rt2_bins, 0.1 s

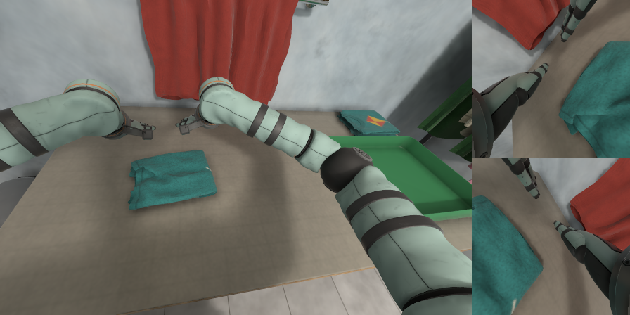R 703 -107 786, -4 0 -100, 98 20 -4, 25, tips 47 87 63, 22 120 81, 4 129 86. L 698 48 788, -3 1 -100, -98 20 4, 25, tips 47 -87 62, 22 -121 81, 4 -129 86. Base. Head -21 24. Camera 282 -33 1160, 63 -32 -70, -32 -94 13

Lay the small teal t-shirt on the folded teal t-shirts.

0 130 128 129 128 132 125 178 128 128 128 128 128 128 128 128 128 130 128 128 129 131 131 176 128 128 128 128 128 128 128 128 128 128 128 128 128 128
